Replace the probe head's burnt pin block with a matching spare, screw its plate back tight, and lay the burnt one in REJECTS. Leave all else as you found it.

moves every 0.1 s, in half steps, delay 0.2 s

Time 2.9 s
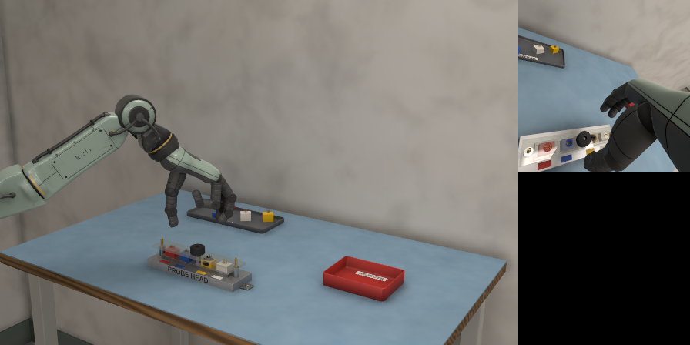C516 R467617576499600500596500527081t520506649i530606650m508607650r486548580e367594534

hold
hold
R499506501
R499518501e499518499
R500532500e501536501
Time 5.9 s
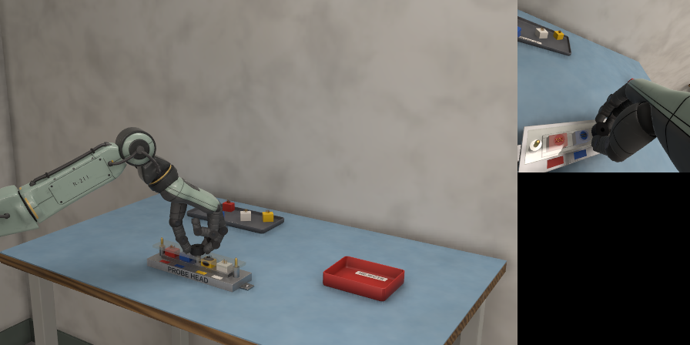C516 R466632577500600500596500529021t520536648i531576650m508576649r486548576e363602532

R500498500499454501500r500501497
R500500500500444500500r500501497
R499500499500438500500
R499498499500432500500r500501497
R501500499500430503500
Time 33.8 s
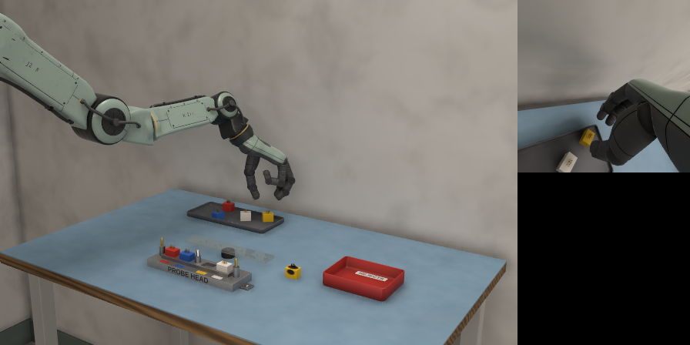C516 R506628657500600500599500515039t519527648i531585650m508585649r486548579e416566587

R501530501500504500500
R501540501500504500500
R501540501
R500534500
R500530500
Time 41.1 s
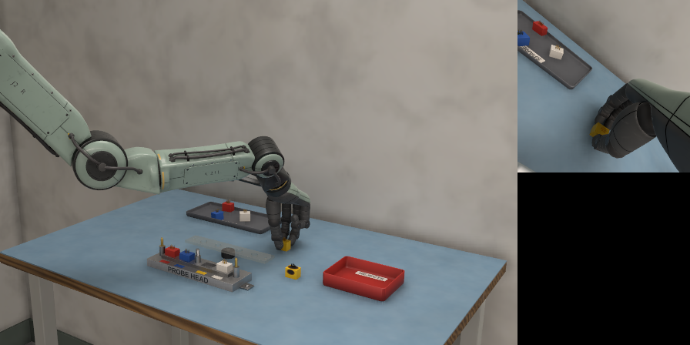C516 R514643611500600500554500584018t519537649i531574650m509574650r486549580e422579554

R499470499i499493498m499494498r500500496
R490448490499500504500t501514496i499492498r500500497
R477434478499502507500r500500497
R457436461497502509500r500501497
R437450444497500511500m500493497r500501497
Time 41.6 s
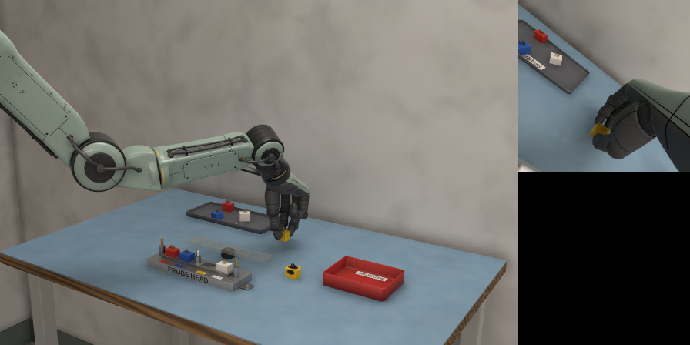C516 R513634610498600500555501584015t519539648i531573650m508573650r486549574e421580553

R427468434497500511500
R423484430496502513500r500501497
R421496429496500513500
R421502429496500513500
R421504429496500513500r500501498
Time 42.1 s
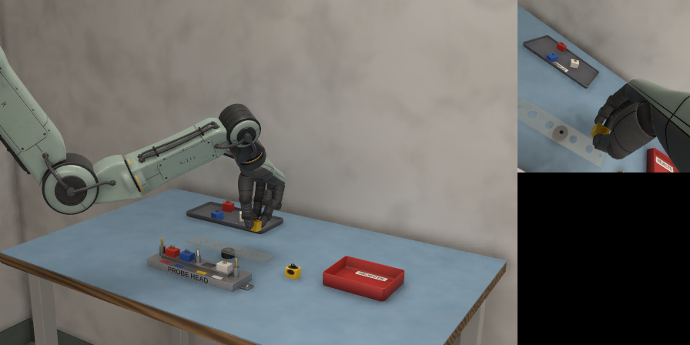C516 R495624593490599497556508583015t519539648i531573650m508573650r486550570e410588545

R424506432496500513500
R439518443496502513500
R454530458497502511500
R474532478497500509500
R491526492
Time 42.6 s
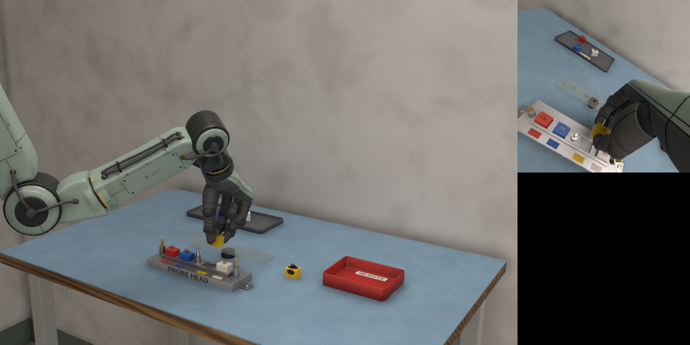C516 R476627575480598495555515582015t519539648i531573650m508573650r486551568e396596538

R499516499
hold
hold
hold
R500512500506502503500
R499524499510504504500
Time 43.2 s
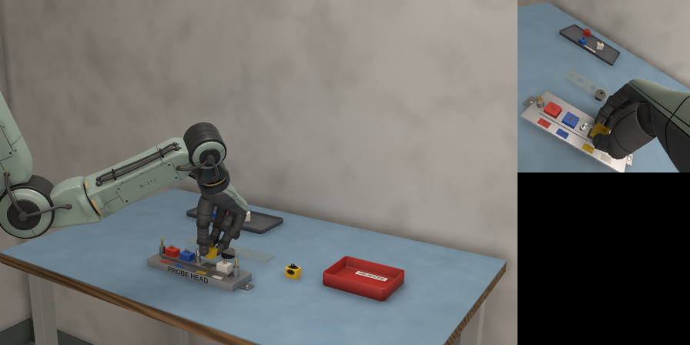C516 R473632573478597494555518582015t519539648i531573650m508573650r486551568e393597536

R497524497509504503500
R499514499
R503506500
R507502501
R507500501500500497500
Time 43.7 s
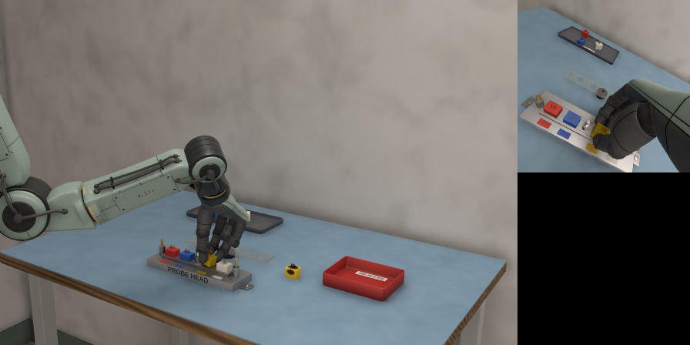C516 R473636573475597500556514581015t519539648i531573650m508573650r486551568e391597535

R504500501501500493500
R497502500504500482500
R491506497507500473500
R489508497507500473500i499493497m500495498
R489510497505500477500
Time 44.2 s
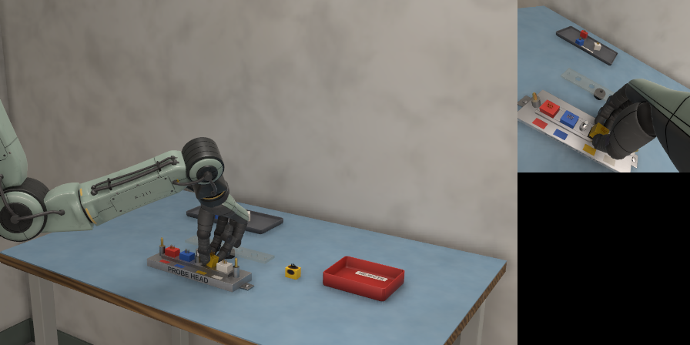C516 R474636574482598501557509582015t519538648i531572650m508572649r486551568e388598535

R493508499503500486500
R496504499
hold
hold
R500504500t502511497i499495498m499496498
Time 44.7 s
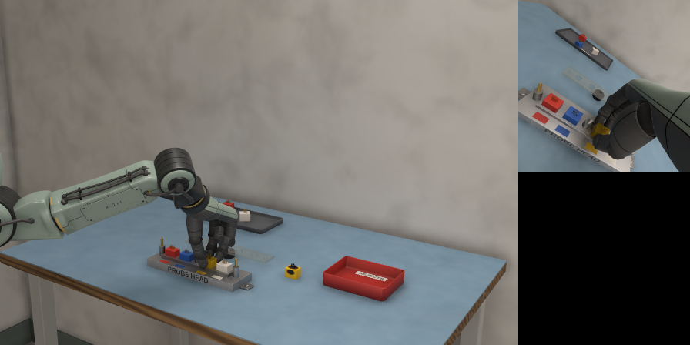C516 R473638573499600505557496582015t519538648i531572650m509572649r486551568e377601533

Rt500504499i500498499m500499499
Rt500499500i500501500m500501500
R500502500
Ri500501500m500501501
R500500500t500500499i500501500m500502501
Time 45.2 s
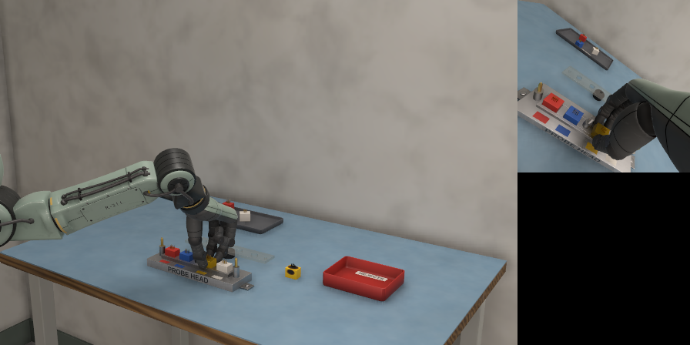C516 R473638573499600505557496582017t519536649i531573649m508573649r486551568e377601533

R500496500t500498500i500503500m500505501
R500492500t500493500i500507500m500510501r500499503
R500484500t500490500i500511500m500512500r500498507
R499472501t500488500i500513500m500512500r500498509
R501460507t500489500i500512500m500511500r500498508
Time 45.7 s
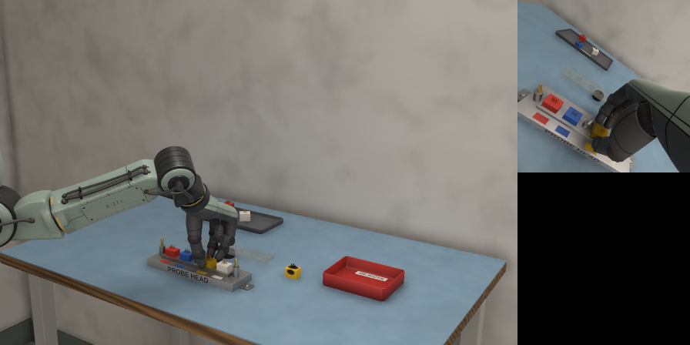C516 R473637573498600505557497582028t519532648i531578649m508580650r486551569e377601533

R507454518497500500500t500489500i500512500m500511500r500499505
R517466545t500488500i500511500m500511500r500500503
R523482570497498500500t500488500i500511500m500511500
R528492583496498499500t501488500i500511500m500511500r500500501
R529498585t501489500i500512500m500511500
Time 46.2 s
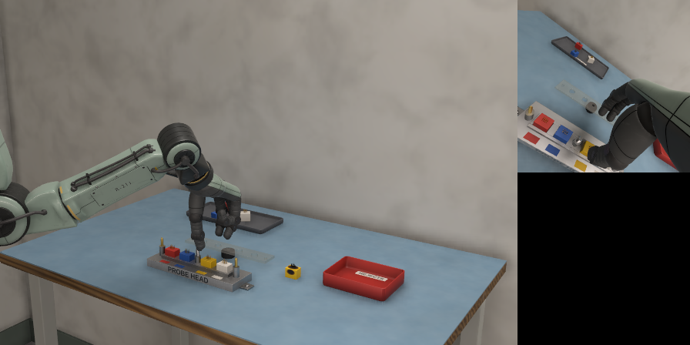C516 R475627580498600503557498582063t519515648i531597650m509598650r486548579e382600535

R526506573499500499500t500491500i500510500m500509500
R520514556499500499500t500495500
R512518534
R503520514500500497500
R500512503
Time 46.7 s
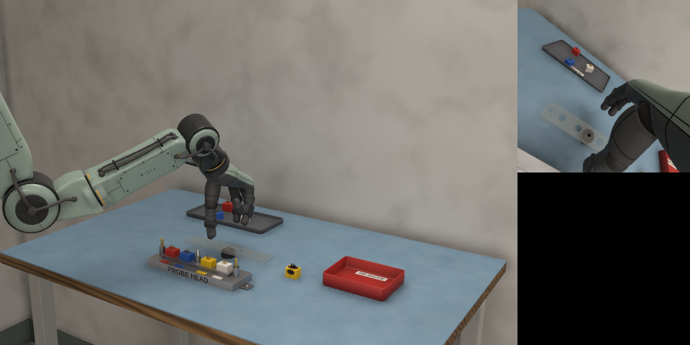C516 R482629599499600500557501582091t519501648i531612650m509611650r486548580e392597543

R500504500
hold
hold
R500514500t500505500i500495500m500496500
R500528500500498500500t500509500i500492500m500493500
R500534500t500511500i500489500m500490500
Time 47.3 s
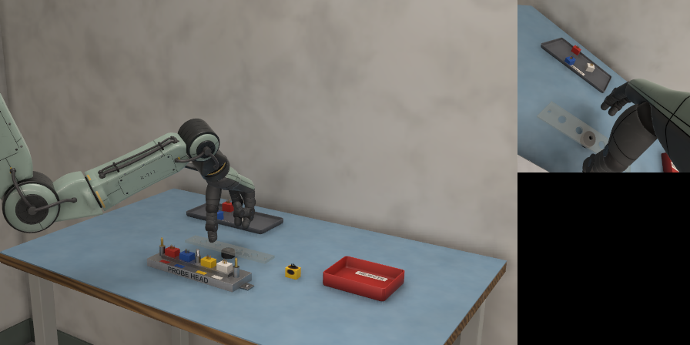C516 R482631600500600500557500582092t519501648i531612650m509611650r486548580e391597543

R501534499t500512500i500489500m500489500
R501532499t500512500i500489500m500489500
R500526500t500511500i500489500m500489500
R500518500t500509500i500489500m500489500
R500510500t500509500i500488500m500489500
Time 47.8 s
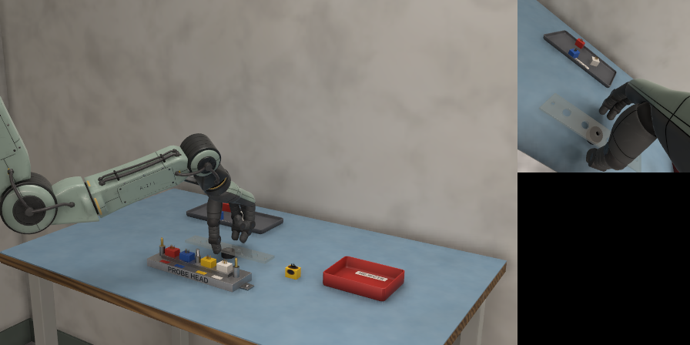C516 R482640600500600500556500583063t520515648i531597650m509598650r486548580e390597542

Rt500509500i500489500m500489500
Rt500509500i500496500m500495500
Rt500497500i500501500m500495500
Rt501509498i499495499m499496498r500500499
R499498501t502520494i498488497m499490496r500500496
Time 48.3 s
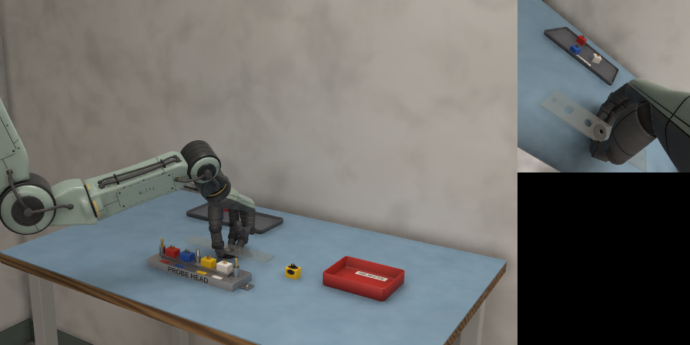C516 R482642600500600500556500583037t519527649i531583650m509583650r486548580e390597542

R499488501t503532491i498485496m499487495
R499474499t502530491r500500496
R497456494t502530491i498484496m500486495r500500497
R491442486r500500497
R476448465m499485495r500501497
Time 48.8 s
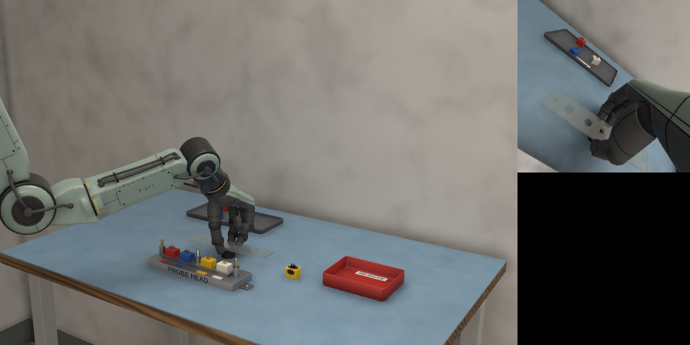C516 R482640600500600500556500583034t520529648i531582650m508582649r486548576e390597542

R460462444r500501497
R453480434
R453492431r500501497
R457502438
R466506452
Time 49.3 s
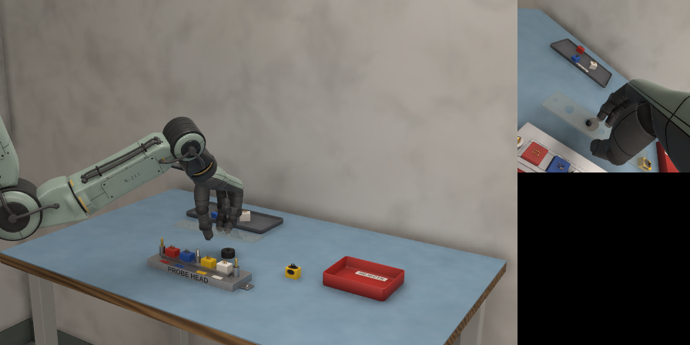C516 R475628589501600501556499583034t519529648i530582650m508581649r486549571e383599538

R477510469m500486495r500501498
R487512482
hold
R499502499499500501500
hold
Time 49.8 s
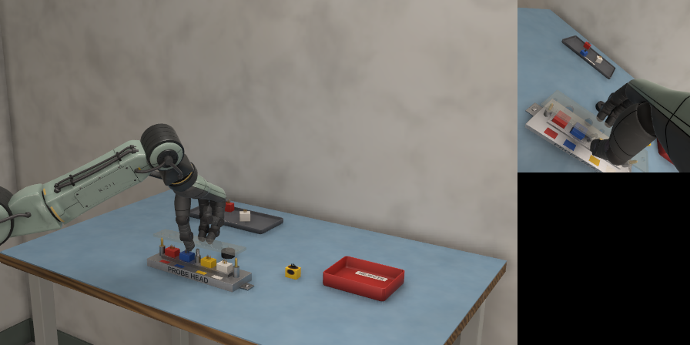C516 R467629578500600501556499583034t519529648i530582650m508581650r486551568e374601534

hold
R497502500
R497506500
R497508500500498500500
R500510500
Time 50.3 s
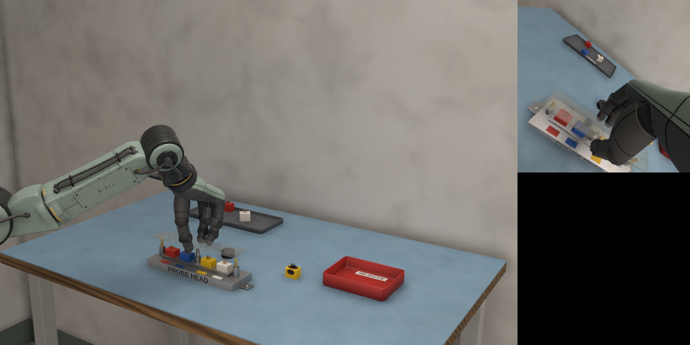C516 R466630578500600500556500583034t519529648i530582650m508581650r486551567e374601534

R500510500
R500508500
R500508500
R499510499
R497510500
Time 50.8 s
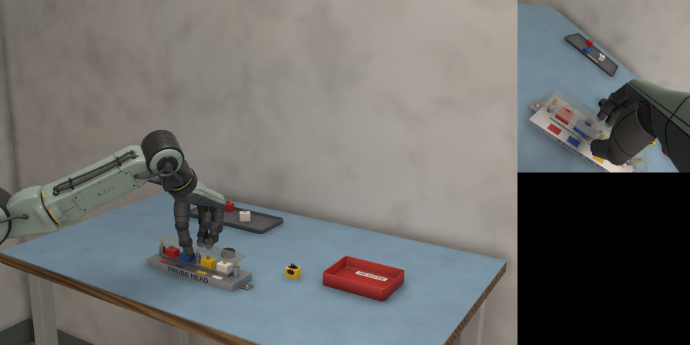C516 R466632578500600500556500583034t519529648i530582650m508582650r486551567e373601534

R499510501
R500510500
R499510499
R497506500
hold
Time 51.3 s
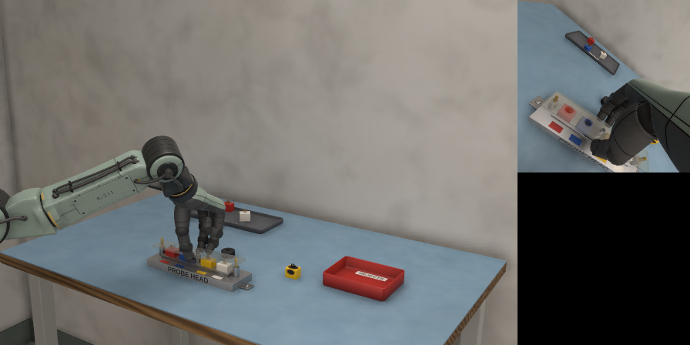C516 R466635578500600500556500583034t519529648i530582650m508582650r486551567e373601534

hold
R500502500t501515497i500492498m500492498
Rt500499500i500499500m500499500
Ri500501500m500501500
hold
R499498499t500500499i500501500m500501500
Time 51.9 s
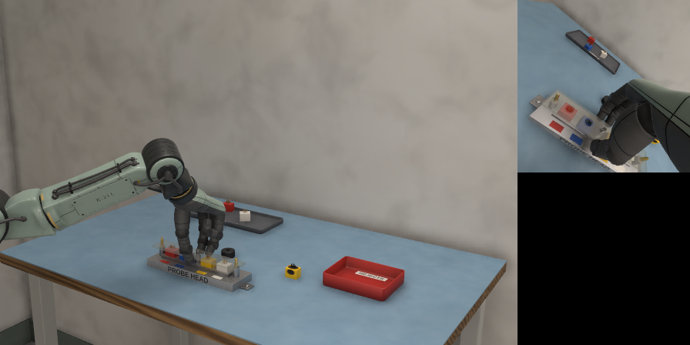C516 R466636578500600500556500583035t519528648i531582650m508582650r486551567e372601534

R499496499i500501500m500501500
R499494501t500496500i500505500m500505500r500500501
R499492501t500492500i500509499m500510499r500498506
R500482500t500490501i500512500m500512499r500497508
R503472500t500489501i500511500m500511500r500497508
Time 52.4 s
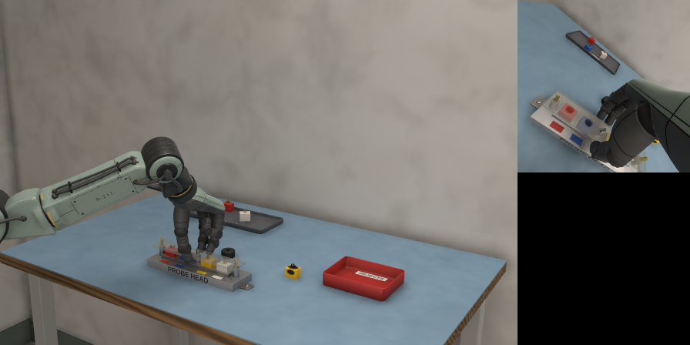C516 R466635578500600500556500583043t519525648i530587650m508587650r486551568e372601534

R504466504t500489500i500510500m500510500r500499506
R509464514t500489500i500510500m500510500r500500504
R524474535m500508500r500501503
R540490556500502500500
R547500569
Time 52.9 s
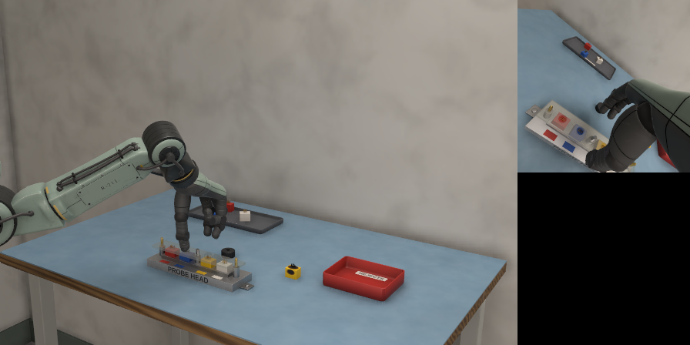C516 R468627580500600500556500583076t519508648i531604650m508604650r486548578e376601534

R550502572
R543510562
R533518546
R519522527
R509520511
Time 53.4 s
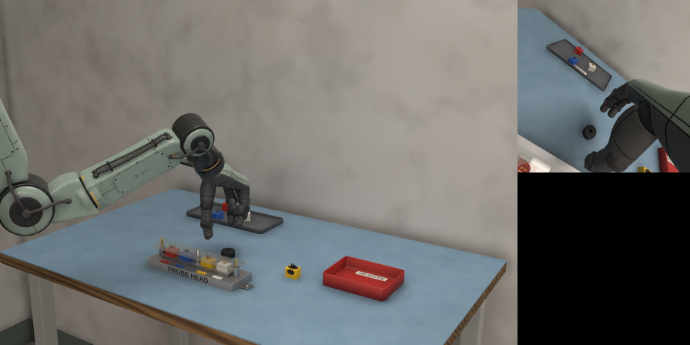C516 R480629597499600499556501583081t519506649i531606650m508607650r486549580e389597541

R501514501
hold
hold
hold
R500514500t500505500i500497500m500496500
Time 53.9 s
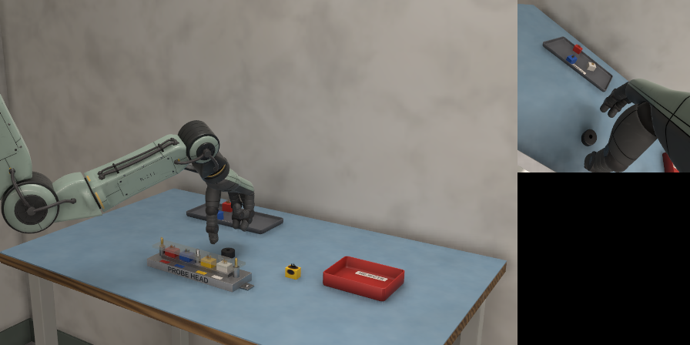C516 R482632600500600500556500583081t519506649i531606650m508607650r486549580e391597543

R500528500t500509500i500493500m500493500
R500536500t500512500i500490500m500490500
R500536500500502500500t500512500i500489500m500489500
R500534500t500511500i500489500m500489500
R500528500t500509500i500489500m500489500
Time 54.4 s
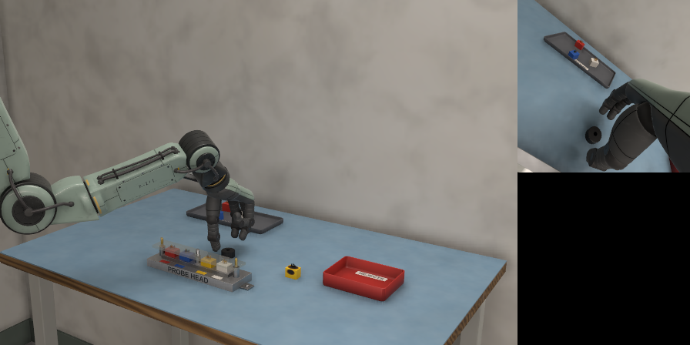C516 R482638600500600500556500583064t519515649i531598650m508599650r486549580e390597542

R500520500t500509500i500489500m500489500
R500510500t500509500i500489500m500489500
R499504501t500509500i500489500m500489500
Rt500509500i500494500m500495500
Rt500503500i500495500m500495500
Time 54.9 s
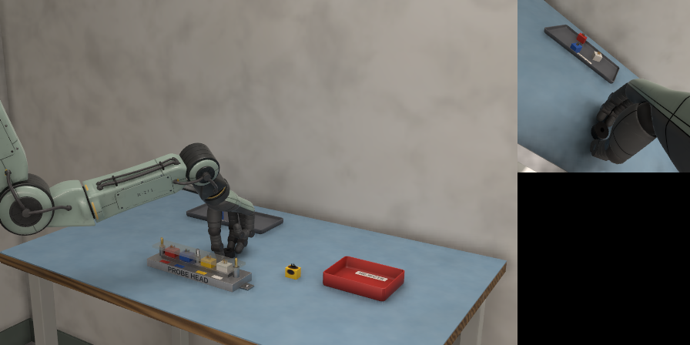C516 R482644600500600500557500582032t519530649i531581650m508582650r486549580e389597542

Rt500501499i500498499m500498499
R500498500t501505498i499496498m500496498r500500498
R500488500t501511497i499495498m499495497r500500496
R500474497t501512497
R497452494500498500500t501512497i500495499m500495498r500500496
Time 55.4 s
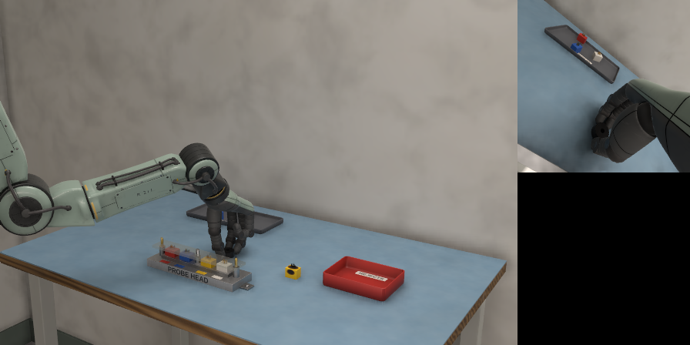C516 R482644600500600500557500582025t519532648i530576649m508577649r486549579e389597542

R491436489500496500500m500495499r500500497
R480432469500494500500i499494499r500500497
R467440451500494500500r500501497
R455462437
R450486428499496501500m500494498r500501497
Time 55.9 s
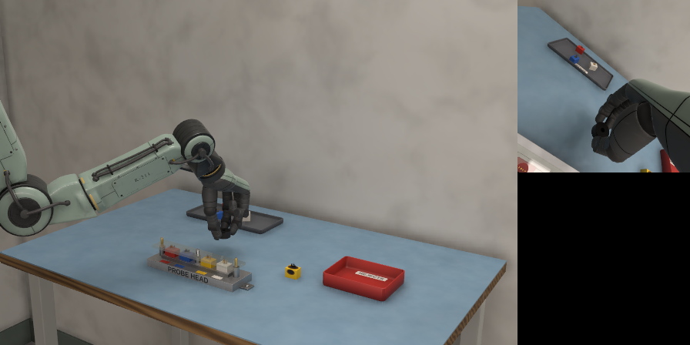C516 R479629595501600500554500584023t519534648i531576650m508577650r486549573e389598541

R454500435500494503500
R464508448500494503500r500501497
R477514466499494501500
R487514482
R494510494499498501500r500501499
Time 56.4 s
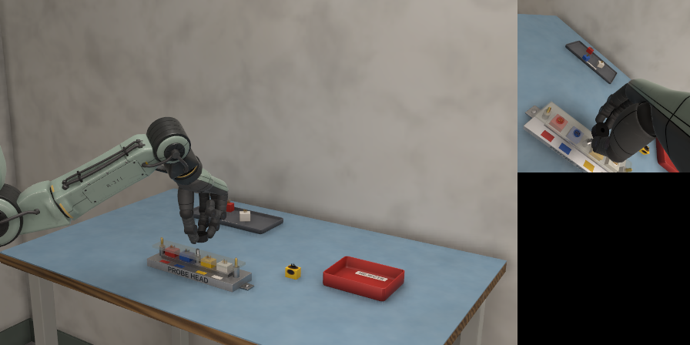C516 R467626579500600501551499586023t519534648i530576650m508577650r486550569e378600535

R499504499
hold
hold
R500502500
R497506500
R497508500
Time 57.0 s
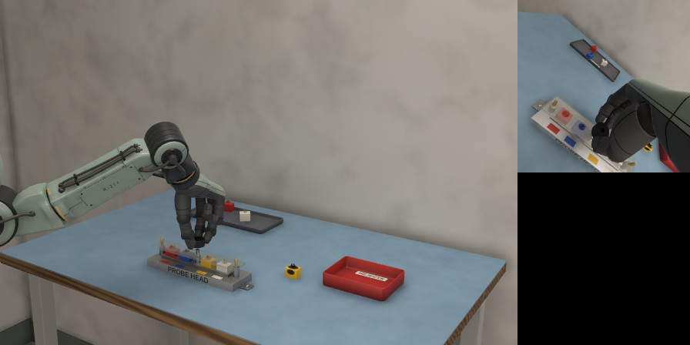C516 R466628577500600500549500587023t519534648i530576650m508577650r486552568e376601534

R499508499
R500508500
R500508500
R500506500
hold
